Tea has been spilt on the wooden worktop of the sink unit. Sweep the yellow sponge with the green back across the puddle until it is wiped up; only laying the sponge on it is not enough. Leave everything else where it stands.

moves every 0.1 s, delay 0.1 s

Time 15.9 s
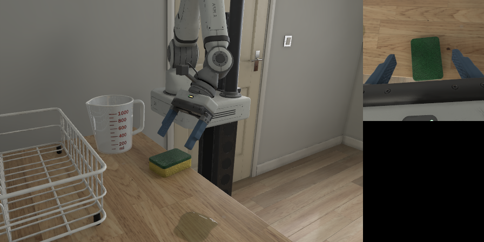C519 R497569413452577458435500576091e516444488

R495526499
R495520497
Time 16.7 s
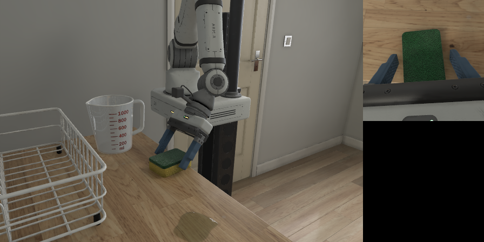C519 R495581412452577458434500576088e516452478

R500500500500500500460
R500499501500500500462
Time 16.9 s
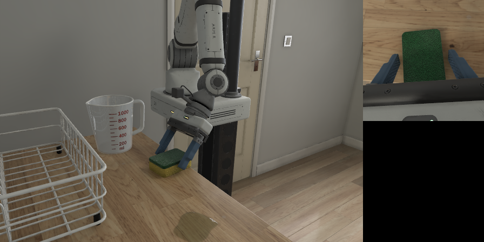C519 R495581412452577458434500576078e516452478

hold
R500500500
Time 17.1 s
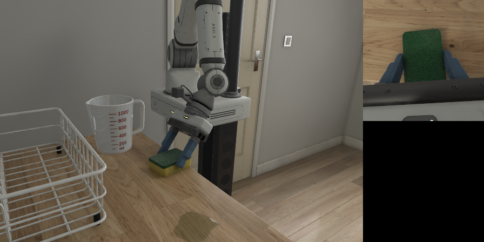C519 R495580412452577458434500576061e516452478

hold
hold
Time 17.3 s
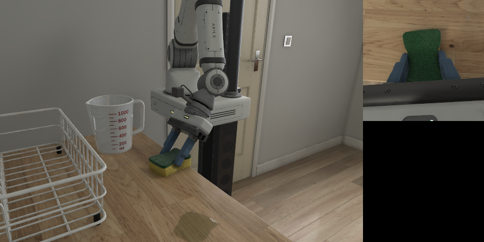C519 R495580412452577458434500576046e516452478

hold
hold
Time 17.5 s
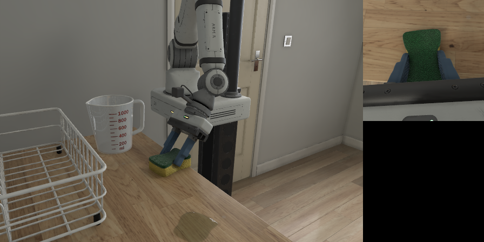C519 R495580412452577458434500576046e516452478

R499494496
R499487490500499500500
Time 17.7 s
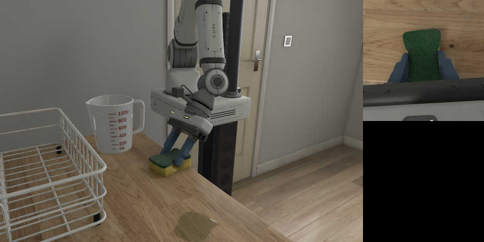C519 R495580412452577458434500576046e516452478

R499481480500498500500
R499480471500497500500
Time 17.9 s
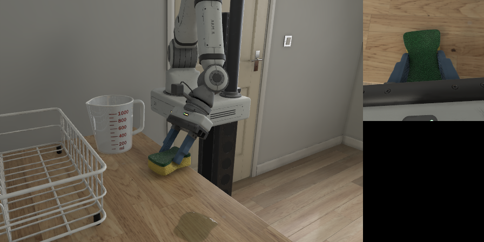C519 R494577409452577458434500575046e516451479

R498486461500496500500
R498493455500494500500
